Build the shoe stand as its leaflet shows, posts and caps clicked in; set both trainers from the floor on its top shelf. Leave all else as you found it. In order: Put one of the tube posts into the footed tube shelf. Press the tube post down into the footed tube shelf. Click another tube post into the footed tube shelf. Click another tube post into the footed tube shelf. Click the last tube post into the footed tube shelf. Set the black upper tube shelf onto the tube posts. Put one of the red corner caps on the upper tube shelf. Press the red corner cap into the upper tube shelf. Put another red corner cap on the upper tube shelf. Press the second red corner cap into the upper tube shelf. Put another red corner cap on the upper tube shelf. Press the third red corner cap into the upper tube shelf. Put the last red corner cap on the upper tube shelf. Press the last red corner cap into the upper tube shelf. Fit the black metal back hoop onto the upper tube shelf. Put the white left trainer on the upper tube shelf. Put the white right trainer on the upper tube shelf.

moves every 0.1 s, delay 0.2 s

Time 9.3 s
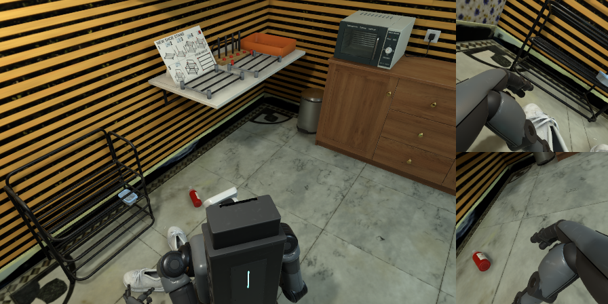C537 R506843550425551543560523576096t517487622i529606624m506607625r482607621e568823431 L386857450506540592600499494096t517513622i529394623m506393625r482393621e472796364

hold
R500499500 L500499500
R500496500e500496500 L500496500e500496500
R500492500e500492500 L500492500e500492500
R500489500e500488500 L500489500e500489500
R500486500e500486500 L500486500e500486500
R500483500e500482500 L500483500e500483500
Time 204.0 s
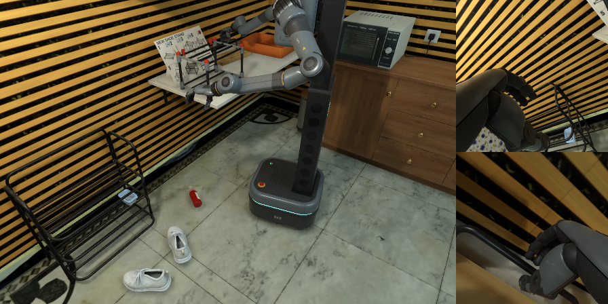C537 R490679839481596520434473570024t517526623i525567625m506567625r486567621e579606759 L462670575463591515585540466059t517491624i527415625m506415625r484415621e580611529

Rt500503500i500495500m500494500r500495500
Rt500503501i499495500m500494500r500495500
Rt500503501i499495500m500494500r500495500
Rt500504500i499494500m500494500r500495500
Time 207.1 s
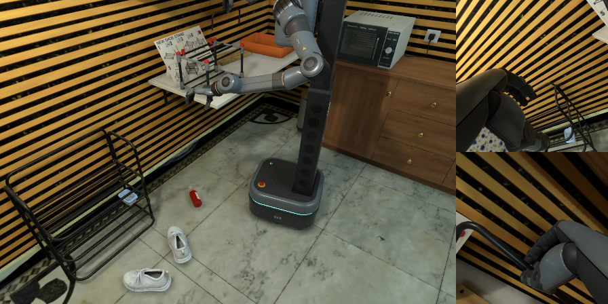C537 R495617808476594523431467565007t518532624i524556625m506555625r487554621e611563765 L462670575463591515585540466059t517491624i527415625m506415625r484415621e580611529

R474493454499498499500
R472499454499498499500
R471501454499498499500e471519506
R472500454499498499500t500515496i499492497m500496498r500497499e468518504
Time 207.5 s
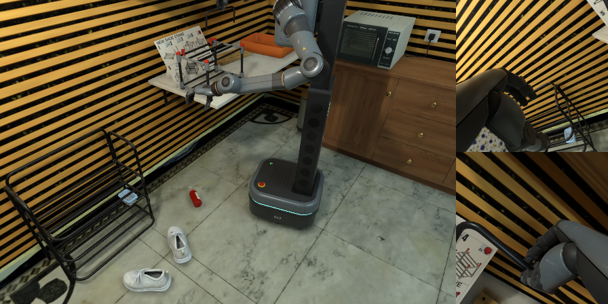C537 R485612788476595522429468563007t518532624i524556625m506555625r487554621e607565766 L462670575463591515585540466059t517491624i527415625m506415625r484415621e580611529

R472500453499498499500
R472501453499498499500
R472500454499498499500
R472500454499499499500
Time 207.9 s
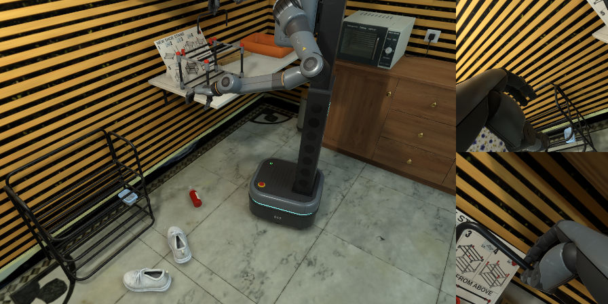C537 R473612767477595519427470561007t517532624i524556625m506555625r487553621e592574768 L462670575463591515585540466059t517491624i527415625m506415625r484415621e580611529

R472501454499499499500
R472501454499498499500e456510486
R473501454499498499500e459507484
R475502456499498499500e461505482
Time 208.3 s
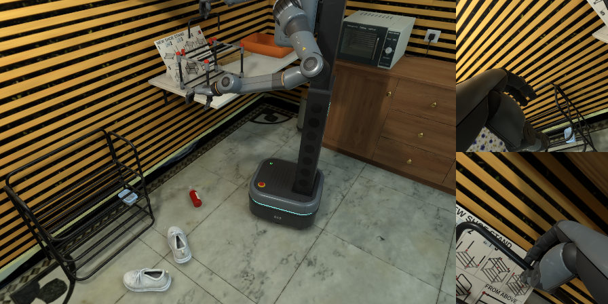C537 R460613747478596518425472560007t517532624i524556625m506555625r487553621e574583764 L462670575463591515585540466059t517491624i527415625m506415625r484415621e580611529

R482509468e471508484
R489514482e485509490
R496511493
R500504498
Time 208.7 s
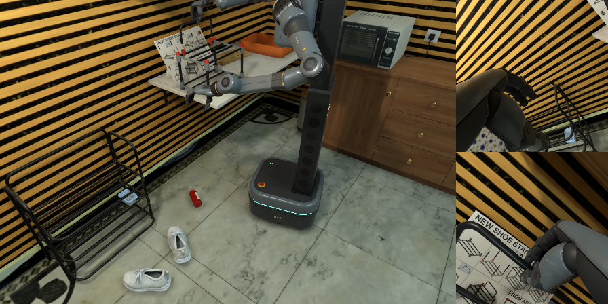C537 R451615731480597517423474559007t517532624i524556625m506555625r487553621e558586757 L462670575463591516585540466059t517491624i527415625m506415625r484415621e580611529

hold
hold
R500501501500498499500
R500502502500495499500
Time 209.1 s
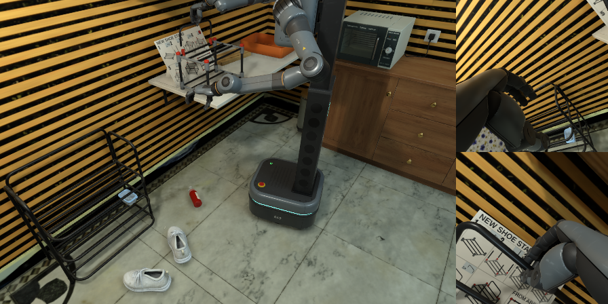C537 R450618730479596516423474559007t517532624i524556625m506555625r487553621e556588756 L462670575463591515585540466059t517491624i527415625m506415625r484415621e580611529

R500502503500495499500
R500502502500496499500
hold
R500500500500499500500
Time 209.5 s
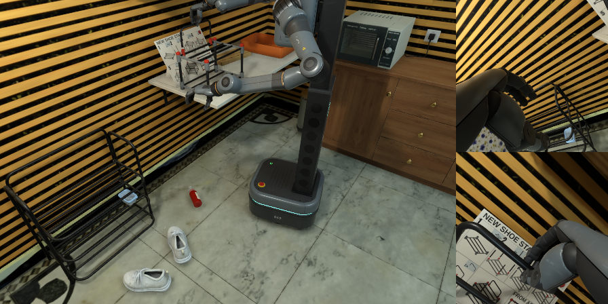C537 R450618730480597515420475554007t517532624i524556625m506555625r487553621e558587757 L462670575463591516585540466059t517491624i527415625m506415625r484415621e580611529

hold
hold
R500503500
R500507499501500499500
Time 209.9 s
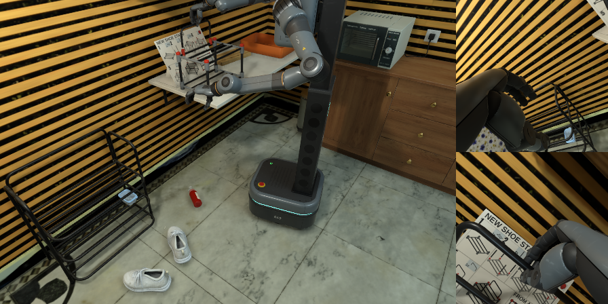C537 R450619730480597515419475553007t517532624i524556625m506555625r487553621e558587757 L462670575463591516585540466059t517491624i527415625m506415625r484415621e580611529

R500508499
R500507500
R500509500
R501510500
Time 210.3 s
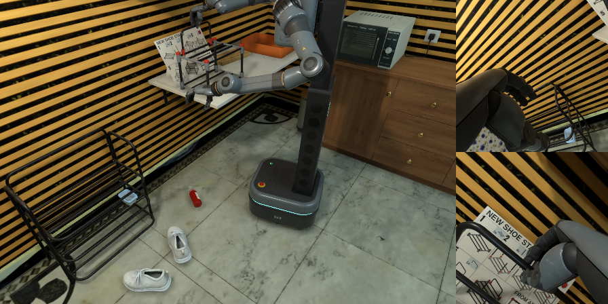C537 R450622730481597516419475553007t517532624i524556625m506555625r487553621e558588757 L462670575463591515585540466059t517491624i527415625m506415625r484415621e580611529

R501511500
R500510500m500497499r500496498
R500506500
hold
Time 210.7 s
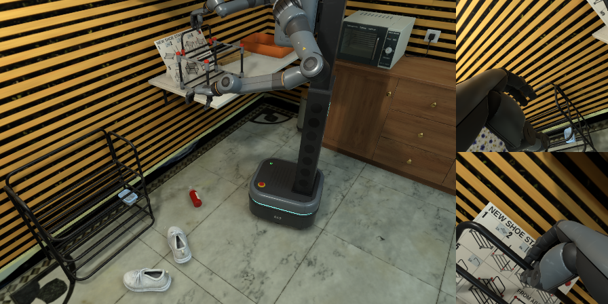C537 R450626730481597516419475553007t517532624i524556625m506555625r487553621e558590756 L462670575463591515585540466059t517491624i527415625m506415625r484415621e580611529

hold
Rt500511497i500494498m500498499r500498499
Rt500504499i500498499m500499500r500499500
R500500500t500499500i500501500m500501500r500501500
Rt500499500i500501500m500501500r500501500
Rt500498500i500502500m500502500r500502500
Rt500498500i500502500m500503500r500503500
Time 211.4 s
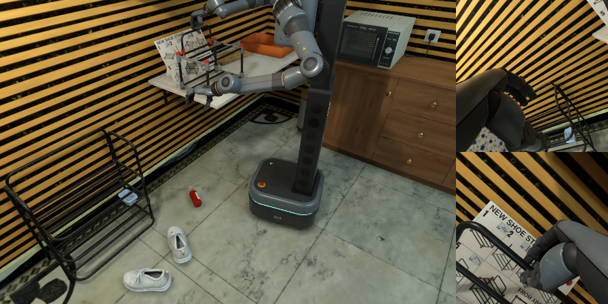C537 R450627730481597516419475552010t517531624i524557625m506556626r487554621e558591756 L462670575463591515585540466059t517491624i527415625m506415625r484415621e580611529

Rt500495500i501507500m500507500r499507500
Rt500492499i501511499m500512499r499510499
Ri501511499m500512499r499514500
Ri501507500
Rt500499500
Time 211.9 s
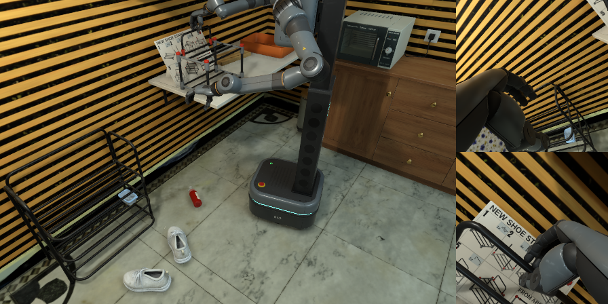C537 R450627730481597516419475553021t517526624i525564625m506563625r486561621e558591756 L462670575463591516585540466059t517491624i527415625m506415625r484415621e580611529

hold
R501498500
R503487498
R506476495500499500500e502488504
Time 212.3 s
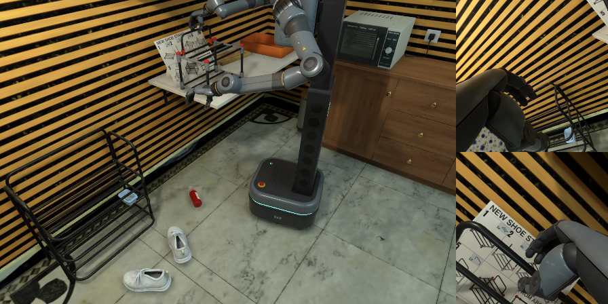C537 R450627730481597516419475553033t517522624i526571625m506571624r485571621e558591756 L462670575463591516585540466059t517491624i527415625m506415625r484415621e580611529

R512474490502494500500e507485507
R518479485504489500500
R522488484505486499500
R522497484505484499500
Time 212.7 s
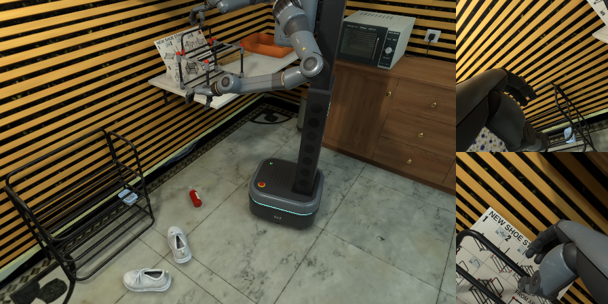C537 R453619728480597516417475549033t517522624i526571625m506571624r485571621e560587758 L462670575463591516585540466059t517491624i527415625m506415625r484415621e580611529

R520501487506483499500
R519501490506483499500
R518502494505484499500
R517503498505484500500
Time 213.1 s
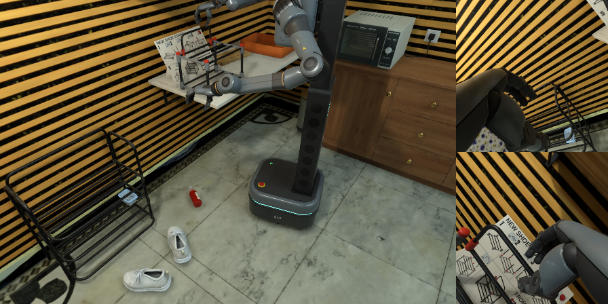C537 R462616721477595519407472526033t517522624i526571625m506571624r485571621e568584762 L462670575463591516585540466059t517491624i527415625m506415625r484415621e580611529

R517504502505484500500
R516504505506484499500
R515505507506483499500e526484505
R514505509505483499500e527481504 Le500499500
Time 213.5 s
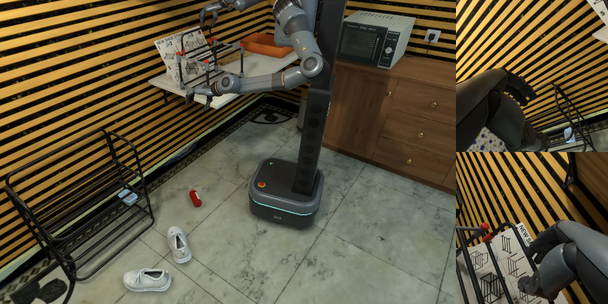C537 R469617720472594521404472500033t517522624i526571625m506571624r485571621e579581766 L462670575463591516585540466059t517491624i527415625m506415625r484415621e580611529

R514505509505484499500
R515505509505484499500
R515505508506483499500
R514506508506484499500
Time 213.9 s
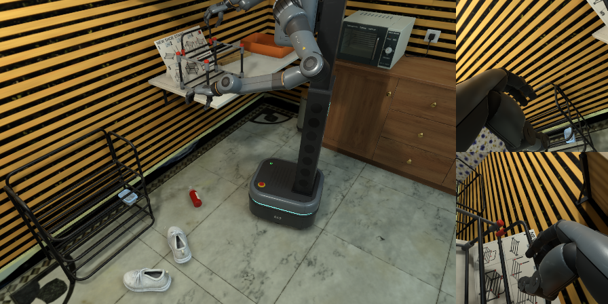C537 R476620724468592522407474473033t517522624i526571625m506571624r485571621e590574767 L462670575463591515585540466059t517491624i527415625m506415625r484415621e580611529

R514506509505484499500
R514505509505483499500
R515505509506483499500
R515505509506484499500
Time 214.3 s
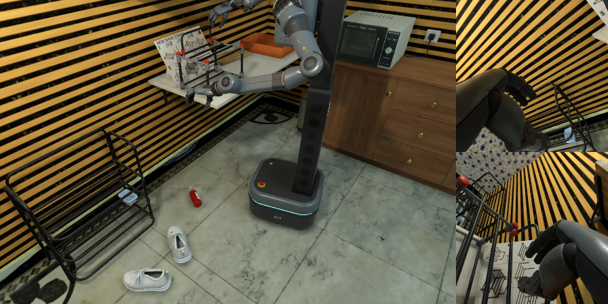C537 R482622727464591521417479449033t517522624i526571625m506571624r485571621e599567767 L462670575463591516585540466059t517491624i527415625m506415625r484415621e580610529

R514505509506484499500
R514505509506484499500
R513505508505485499500
R511504506504487499500
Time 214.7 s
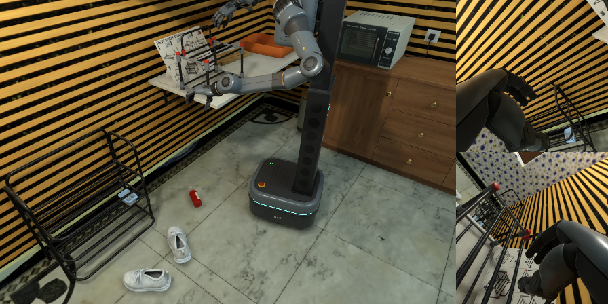C537 R488624731460589520432485428033t517522624i526571625m506571624r485571621e605559765 L462670575463591516585540466059t517491624i527415625m506415625r484415621e580610529

R508503504504490499500
R505502503503494500500
R503501501501497500500
hold
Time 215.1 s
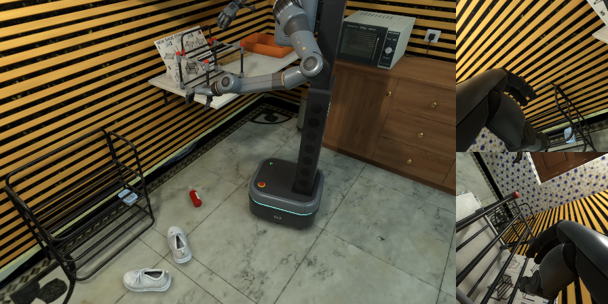C537 R493626734456588518447491415033t517522624i526571625m506571624r485571621e607556764 L462670575463591515585540466059t517491624i527415625m506415625r484415621e580610529

R500500500
hold
hold
B500500503
B500500509
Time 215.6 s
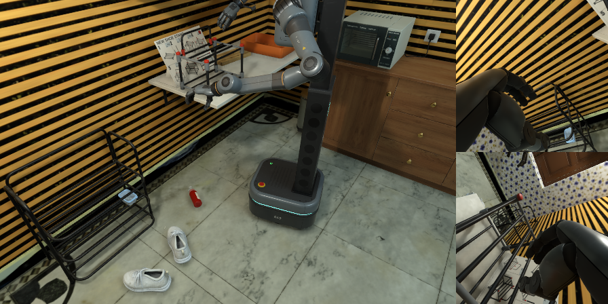C537 R494626734456588517450492414033t517522624i526571625m506571624r485571621e607556764 L462670575463591515585540466059t517491624i527415625m506415625r484415621e580610529

B500500517
B500500524
R499500499 L500500499 B500500530
B500500535
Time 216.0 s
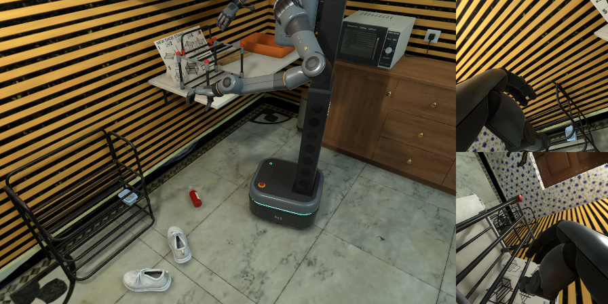C537 R492626732455588516452491413033t517522624i526571625m506571624r485571621e604556764 L464670572462591515586540468059t517491624i527415625m506415625r484415621e582610529

B500500541
B500500546
L501500499 B500500552
R500500499 B500500556
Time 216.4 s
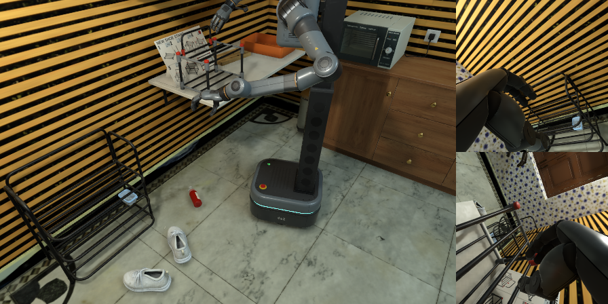C537 R482626721454588511461492408033t517522624i526571625m506571624r485571621e591556765 L471670558461591511588540477059t517491624i527415625m506415625r484415621e594610528

B500500561
B500500565
B500500570
B500500574
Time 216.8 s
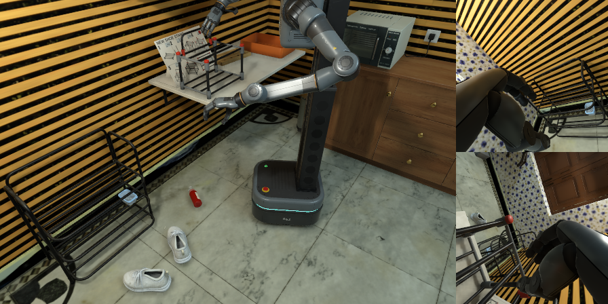C537 R469626700453588503477492403033t517522624i526571625m506571624r485571621e569556762 L486670539460591504591540492059t517491624i527415625m506415625r484415621e612610529

R500499499 B500500577
B500500579
B500500581
R500500500 B500500583
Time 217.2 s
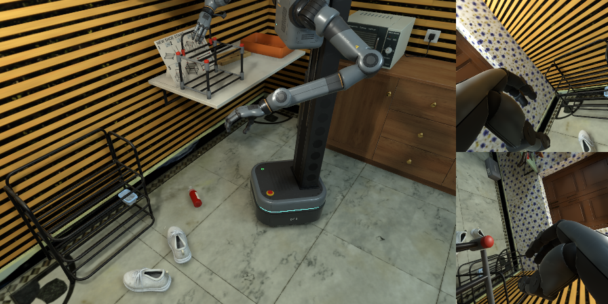C537 R458626671453588493499492400033t517522624i526571625m506571624r485571621e541556754 L510670517460591495591540512059t517491624i527415625m506415625r484415621e635610536

L501500500 B500500584
B500500585
B500500585
B500500585
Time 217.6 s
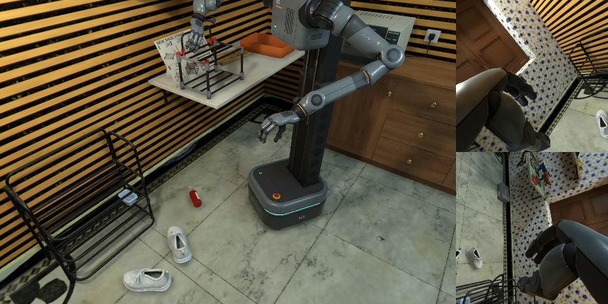C537 R453626636456588482524492403033t517522624i526571625m506571624r485571621e514556737 L542670500462591485585540534059t517491624i527415625m506415625r484415621e659610550

B500500583
B500500582
B500500580
B500500578
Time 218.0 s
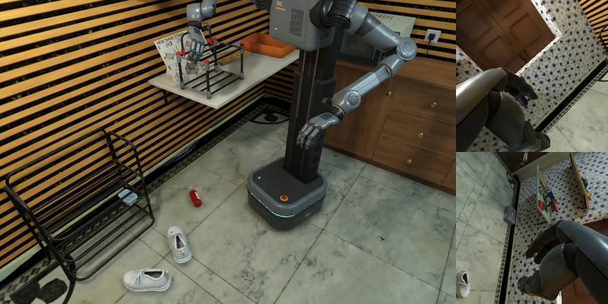C537 R458626600463588471548492413033t517522624i526571625m506571624r485571621e490556713 L579670492467591476573540555059t517491624i527415625m506415625r484415621e678610569

B500500574
B500500571
B500500567
R500500501 B500500563
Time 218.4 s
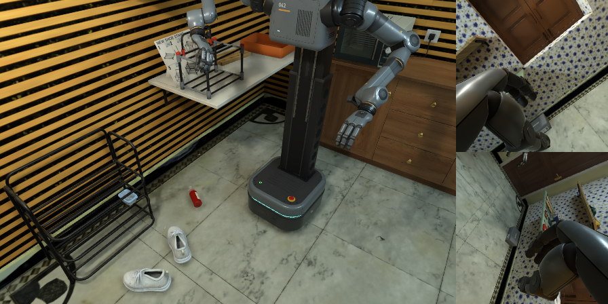C537 R470626569470588463567492426033t517522624i526571625m506571624r485571621e475556686 L613670492474591469558540571059t517491624i527415625m506415625r484415621e692610591

B500500558
L499500500 B500500553
B500500548
B500500542
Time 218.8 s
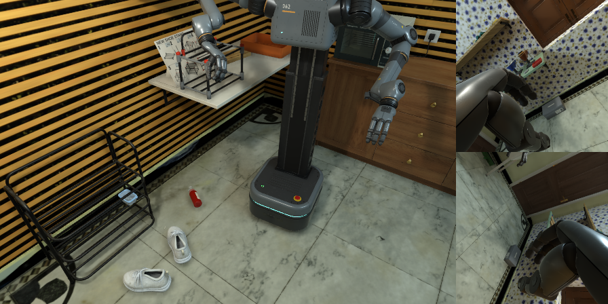C537 R485626546478588458580492441033t517522624i526571625m506571624r485571621e467556663 L641670499481591465543540581059t517491624i527415625m506415625r484415621e699610611

R499500501 B500500536
B500500530
B500500524
B500500518
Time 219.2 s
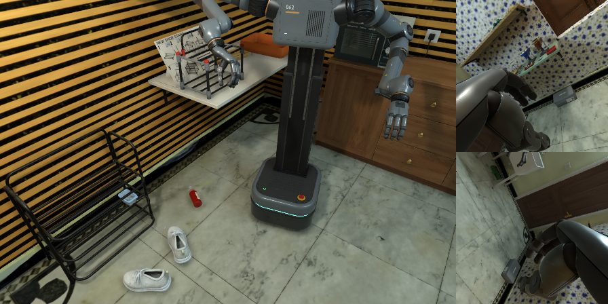C537 R498626533484588456587492452033t517522624i526571625m506571624r485571621e465556646 L658670506485591462532540586059t517491624i527415625m506415625r484415621e701610625

R499500501 L499500499 B500500512
hold
B503500501
B508500499
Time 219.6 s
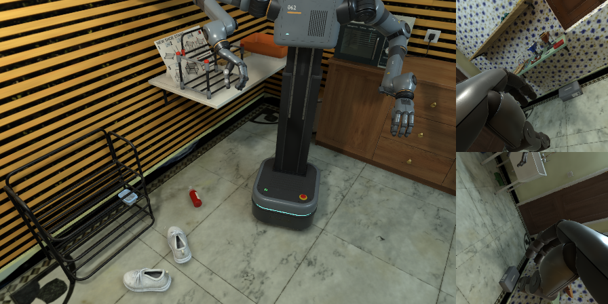C537 R504626528487588455590492457033t517522624i526571625m506571624r485571621e465556638 L666670510488591461527541587059t517491624i527415625m506415625r484415621e701610631

B515500499
B523500500
L499501497 B530500500
B536500500
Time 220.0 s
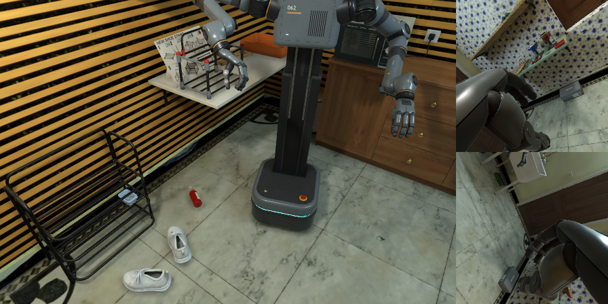C537 R503626525487588454590492457033t517522624i526571625m506571624r485571621e464556635 L665670507488591461527541587059t517491624i527415625m506415625r484415621e700611628

B542500500
B547500501
B552500501
B557500501
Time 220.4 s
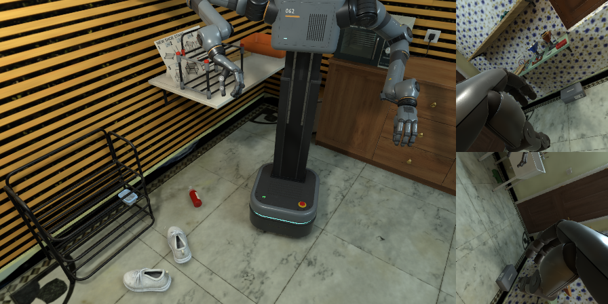C537 R499626510487588454590492457033t517522624i526571625m506571624r485571621e459556620 L660670492488591461527541587059t517491624i527415625m506415625r484415621e696611613

B562500500
B565500500
B567500501
R500500499 L500500500 B569500501
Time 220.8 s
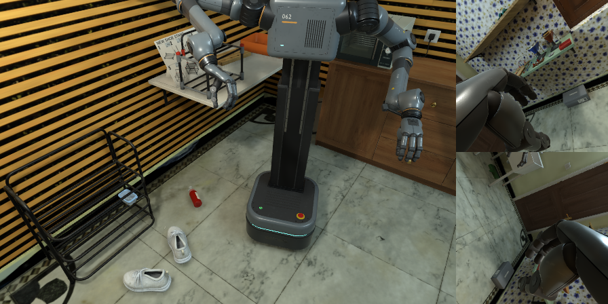C537 R492626486487588454590492458033t517522624i526571625m506571624r485571621e452556596 L654670468488591461527541587059t517491624i527415625m506415625r484415621e689611590

B571500501
B571500501
B571500501
B570500500
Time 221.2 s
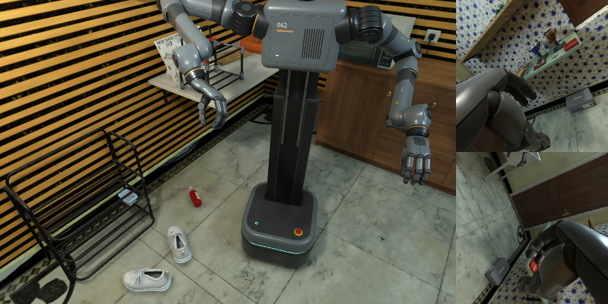C537 R483626456487588454590492458033t517522624i526571625m506571624r485571621e444556566 L645670439488591461526541588059t517491624i527415625m506415625r484415621e680610561

B569500500
B567500500
B564500501
B560500501
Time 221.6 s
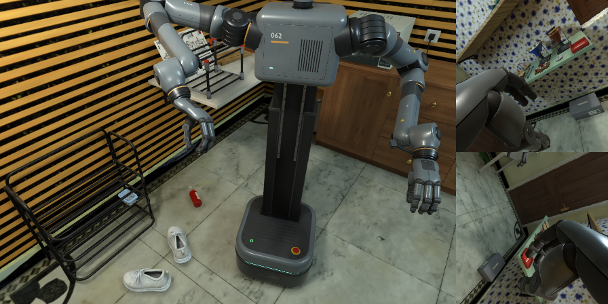C537 R475626426487588455590492458033t517522624i526571625m506571624r485571621e435556536 L636670409488591461526540588059t517491624i527415625m506415625r484415621e671610531

B556500501
B552500500
B547500500
B541500500
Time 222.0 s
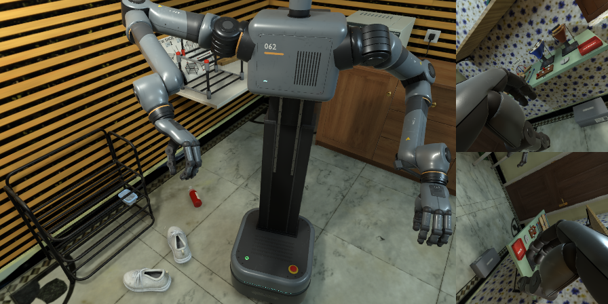C537 R467626400487588455590492458033t517522624i526571625m506571624r485571621e427556510 L629670383488592462526540588059t517491624i527415625m506415625r484415621e664610505

B535500501
B528500501
B521500500
B515500500
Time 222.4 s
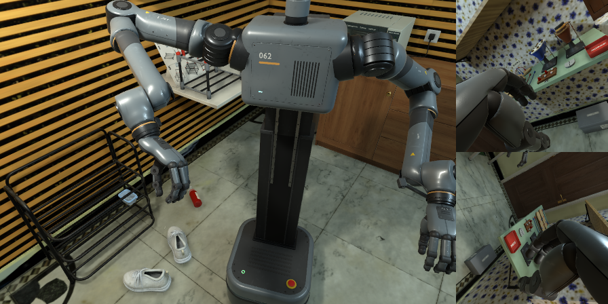C537 R462626381487588455590492458033t517522624i526571625m506571624r485571621e422556492 L624670365488592462526540588059t517491624i527415625m506415625r484415621e659610487

B508500500
B502500499
B500500494
B501500488
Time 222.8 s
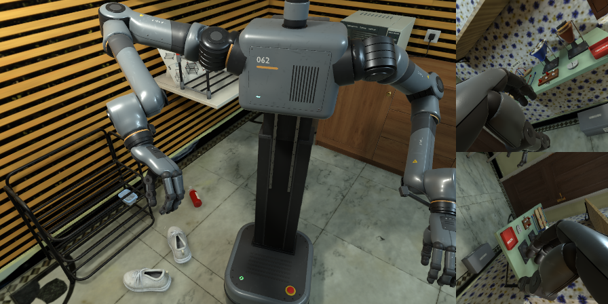C537 R460626375487588455590492458033t517522624i526571625m506571624r485571621e420556485 L622670359488592462526540588059t517491624i527415625m506415625r484415621e657610481

B502500481
B503500475
R498501499 L498500498 B504500470
B505500465
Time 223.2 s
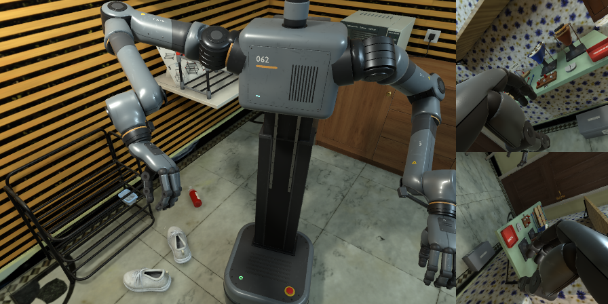C537 R457626378486588455589492456033t517522624i526571625m506571624r485571621e420556489 L619670357487591462529541587059t517491624i527415625m506415625r484415621e656610477

B506500460
L500500501 B506500454
R500500501 B506500449
B507500445
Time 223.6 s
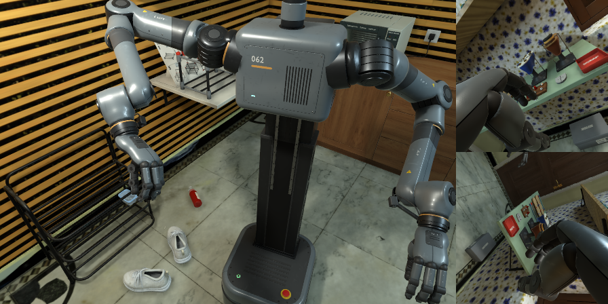C537 R446626386481588457584492446033t517522624i526571625m506571624r485571621e421556500 L604670348483591463537541583059t517491624i527415625m506415625r484415621e654611464

B508500441
R499500500 L499500500 B508500437
B509499432
B510499428
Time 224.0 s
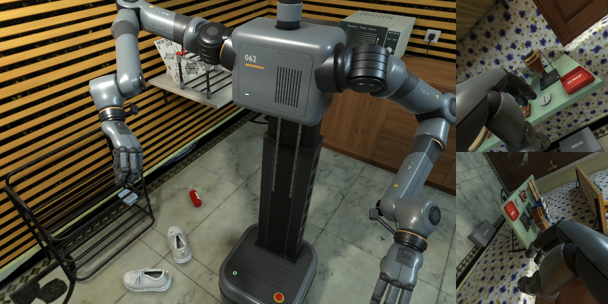C537 R430626402474588460574492433033t517522624i526571625m506571624r485571621e424556519 L579670338477591467551540576059t517491624i527415625m506415625r484415621e648611444

B510499425
B510499423
B510499421
B510499419
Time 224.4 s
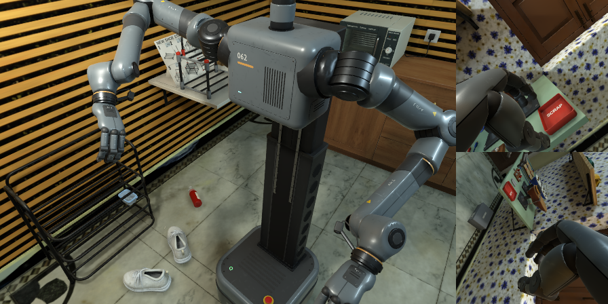C537 R413626425466588467558492419033t517522624i526571625m506571624r485571621e433556541 L546670331471591472566540563059t517491624i527415625m506415625r484415621e636611420

B511499417
R500500501 B511499415
L499500500 B511499415
B511499415
